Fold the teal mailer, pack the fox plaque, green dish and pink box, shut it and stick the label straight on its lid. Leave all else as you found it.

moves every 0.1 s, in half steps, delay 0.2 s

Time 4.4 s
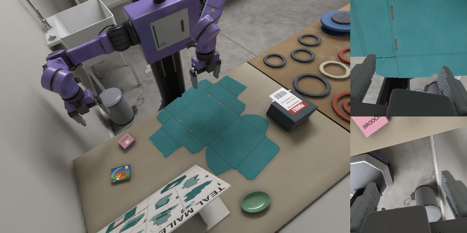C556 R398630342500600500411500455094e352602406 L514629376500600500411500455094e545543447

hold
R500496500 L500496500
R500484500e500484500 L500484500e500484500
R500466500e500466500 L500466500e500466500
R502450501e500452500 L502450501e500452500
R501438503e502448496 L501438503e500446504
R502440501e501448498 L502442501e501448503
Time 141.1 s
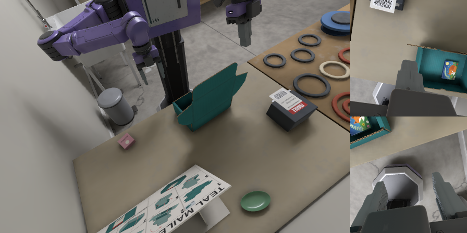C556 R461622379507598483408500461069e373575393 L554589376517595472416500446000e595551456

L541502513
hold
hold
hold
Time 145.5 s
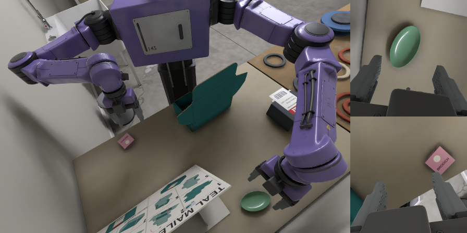C556 R442622327502598481401500487069e361575363 L545640265482598491457500590078e579581351

hold
L500506500
hold
hold
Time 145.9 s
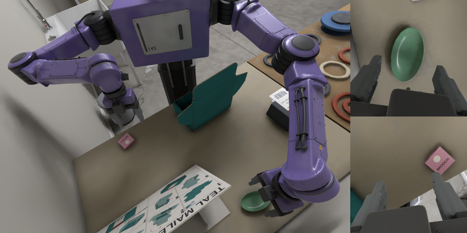C556 R442622327502598481401500487069e361575363 L545648264481598495473500596078e574585348

L489518494501500498500
L481536490501502498500e468522487
L482550491
L491548495501502498494
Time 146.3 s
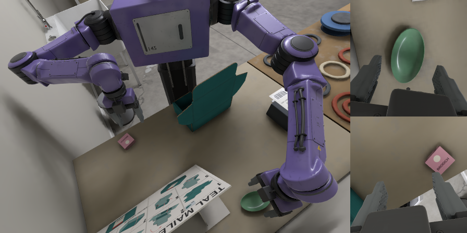C556 R442622327502598481401500487069e361575363 L544651264482598495474500596078e572586347

L498534499500500500500
L500518500498500499496
hold
hold
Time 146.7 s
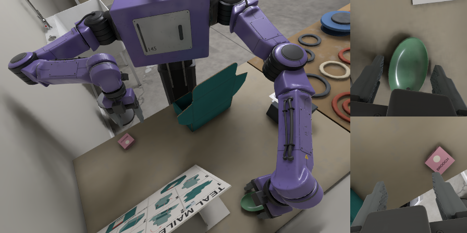C556 R442622327502598481401500487069e361575363 L543657263482598496474500597068e569589346

hold
L500500500500500500494
hold
L502500501500500500494
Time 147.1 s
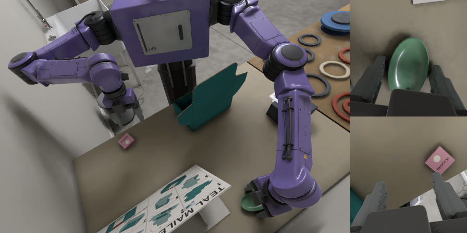C556 R442622327502598481401500487069e361575363 L543658263483598495474500597062e569589347

hold
L500500500500500500494
hold
hold
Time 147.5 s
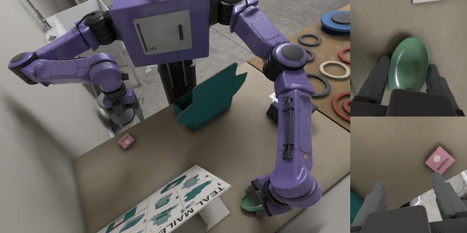C556 R442622327502598481401500487069e361575363 L543658263483598495474500597054e569589347

L500494500500500500494
L500484500
L500470500
L500456500
L500448500
